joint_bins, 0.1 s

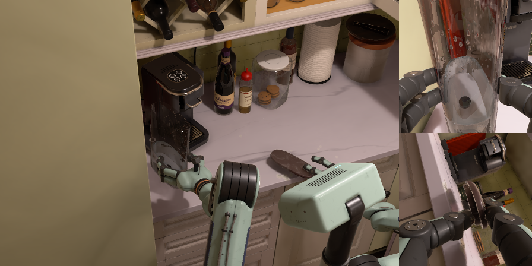R joints 97 69 58 116 50 42 -158, 571 -396 18, 85 52 9, 12 -37 92, 23, tips 0 1 172, 15 32 192, -15 61 184. L joints -55 50 -35 121 60 -62 91, 720 57 148, 97 15 -21, 13 -99 -9, 62, tips 0 43 176, 15 -41 179, -15 -40 177. Torso joints 505. Camera -493 481 1493, 67 -28 -69, -39 -92 0

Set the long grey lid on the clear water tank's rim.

128 128 128 128 128 128 128 13 128 128 128 128 128 128 128 128 128 130 128 128 127 128 130 129 79 128 128 128 128 128 128 128 128 128 128
